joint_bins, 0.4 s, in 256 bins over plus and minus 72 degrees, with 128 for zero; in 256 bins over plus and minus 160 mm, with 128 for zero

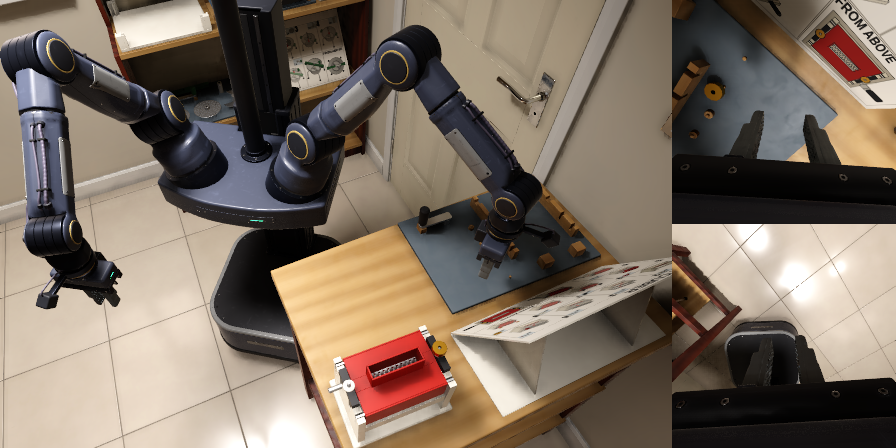R joints -17 37 -8 91 -18 57 17, 504 -149 112, 0 0 -100, 5 -100 0, 24. L joints 57 20 -6 85 -8 58 11, 262 628 104, 0 0 -100, 94 -34 0, 42. Torso joints 498. Base. Camera 875 444 969, -60 -15 -79, -21 98 -3

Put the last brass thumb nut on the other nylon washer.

128 128 128 128 128 128 128 55 139 131 125 129 134 122 142 98 128 128 128 128
